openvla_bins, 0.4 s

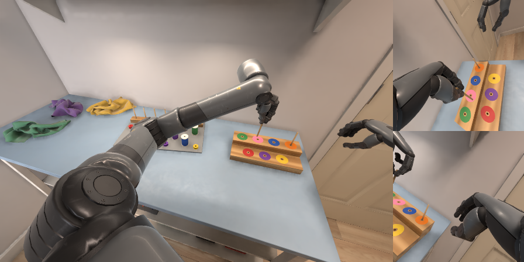R 526 28 540, -18 37 91, 7 -92 38, 23, tips 17 27 123, 25 66 125, 6 66 125, -14 67 121. L 262 -43 605, 2 77 64, -85 35 -40, 0, tips 17 -42 123, 24 -56 125, 6 -52 124, -13 -40 64. Base. Head 41 40. Camera 548, 0 -77 -64

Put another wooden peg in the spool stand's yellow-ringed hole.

128 128 128 128 128 128 60 128 128 128 128 128 128 128 128 128 128 128 128 187 167 110 128 130 126 0 128 128 128 128 128 128 128 128 128 128 128 128 128 128 128 128 128
